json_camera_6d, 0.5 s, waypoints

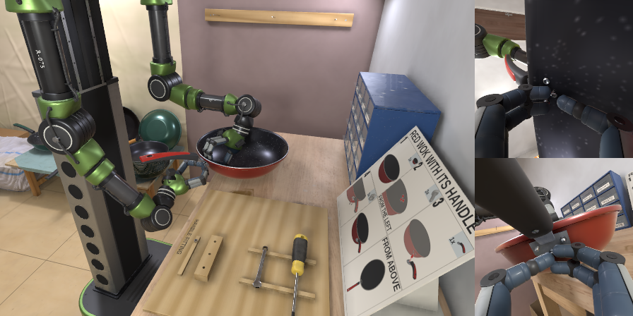R -107 22 998, 80 -53 28, 59 60 -54, 0, tips 0 -8 130, 12 8 130, -12 2 128. L -97 12 992, -72 62 -32, 35 72 60, 8, tips 0 13 129, 12 -12 131, -12 -12 130. Base. Camera 1439, 2 -87 -49
{"right": {"position": [-0.107, 0.022, 0.998], "rotation": [-0.122, -0.599, -0.791, 0.591, 0.596, -0.543], "gripper": 0.000, "thumb": [0.000, -0.008, 0.130], "index": [0.012, 0.008, 0.130], "middle": [-0.012, 0.002, 0.128]}, "left": {"position": [-0.097, 0.012, 0.992], "rotation": [-0.598, -0.319, 0.735, 0.351, 0.720, 0.598], "gripper": 0.008, "thumb": [0.000, 0.013, 0.129], "index": [0.012, -0.012, 0.131], "middle": [-0.012, -0.012, 0.130]}, "base": [0.000, 0.000, 0.000]}

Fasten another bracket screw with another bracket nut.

{"right": {"position": [-0.107, 0.022, 0.998], "rotation": [-0.122, -0.599, -0.791, 0.591, 0.596, -0.543], "gripper": 0.000, "thumb": [0.000, -0.001, 0.126], "index": [0.012, -0.002, 0.124], "middle": [-0.012, 0.001, 0.127]}, "left": {"position": [-0.097, 0.015, 0.993], "rotation": [-0.688, -0.545, 0.478, 0.156, 0.532, 0.832], "gripper": 0.007, "thumb": [0.000, 0.013, 0.130], "index": [0.012, -0.012, 0.130], "middle": [-0.012, -0.012, 0.130]}, "base": [0.000, 0.000, 0.000]}
